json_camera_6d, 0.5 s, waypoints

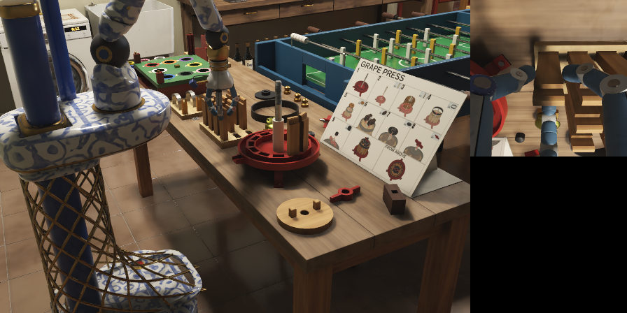R -44 -142 1609, 4 89 45, 8 -45 89, 35, tips 0 -25 147, 22 13 147, -22 13 147. Base. Camera 707, -4 -89 -45
{"arm": {"position": [-0.044, -0.142, 1.609], "rotation": [-0.996, -0.002, 0.092, 0.083, -0.448, 0.890], "gripper": 0.035, "thumb": [0.000, -0.025, 0.147], "index": [0.022, 0.013, 0.147], "middle": [-0.022, 0.013, 0.147]}, "base": [0.000, 0.000, 0.000]}

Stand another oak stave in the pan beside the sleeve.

{"arm": {"position": [-0.044, -0.142, 1.609], "rotation": [-0.996, -0.003, 0.092, 0.084, -0.448, 0.890], "gripper": 0.022, "thumb": [0.000, -0.018, 0.146], "index": [0.016, 0.009, 0.146], "middle": [-0.017, 0.010, 0.148]}, "base": [0.000, 0.000, 0.000]}
